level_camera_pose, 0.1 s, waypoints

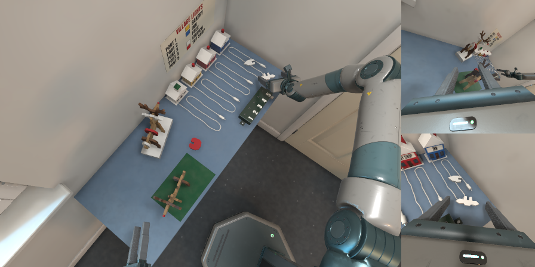R 360 1061 634, -15 71 69, 98 0 21, 110. L -205 920 -64, 1 33 94, 59 -76 26, 62. Base. Camera 1119, 1 95 30, 100 -1 0
R590765408485571569598500521110 L449730234501533594559424526062 B500500500

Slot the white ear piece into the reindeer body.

R589772412485571569598500521108 L449730234501532595559423526062 B500500501
